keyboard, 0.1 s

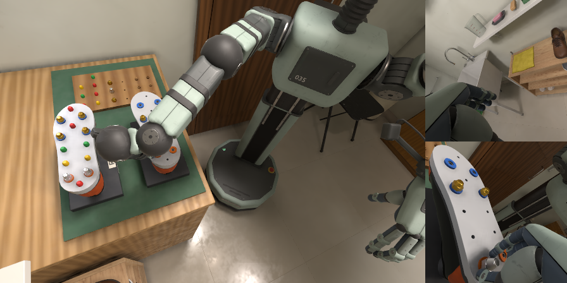R -76 548 290, 1 100 -1, 63 0 78, 12, tips 14 23 104, 14 57 105, 6 38 54, -8 36 48. L 348 357 77, 0 100 0, 38 0 92, 81, tips 13 10 103, 18 -89 104, 3 -89 105, -11 -90 102. Base. Camera 737, 13 84 52, 99 -15 0

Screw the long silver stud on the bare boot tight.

R> q12 z2 middle 0 0 1 ring 0 0 1
